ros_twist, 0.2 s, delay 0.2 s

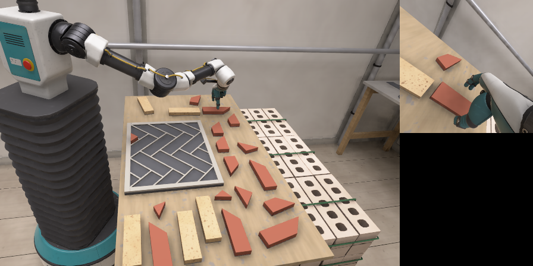R 450 -628 958, 3 -6 -100, 90 44 0, 74, tips 15 2 124, 24 91 126, 6 91 125, -10 40 66, -21 39 59. Base. Camera -785 -887 1616, 80 22 -57, 31 -95 8

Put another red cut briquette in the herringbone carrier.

twist: {linear: {x: -0.008, y: 0.005, z: -0.062}, angular: {x: 0.00, y: 0.00, z: 0.00}}
gripper: {position: 0.063}
thumb: {thumb_x: 0.000, thumb_y: 0.014, thumb_z: 0.000}
index: {index_x: -0.002, index_y: -0.010, index_z: 0.000}
middle: {middle_x: 0.000, middle_y: -0.013, middle_z: 0.000}
ring: {ring_x: 0.000, ring_y: 0.000, ring_z: 0.000}
little: {little_x: 0.000, little_y: 0.000, little_z: 0.000}
cmd_vel: {linear: {x: 0.000, y: 0.000}, angular: {z: 0.00}}
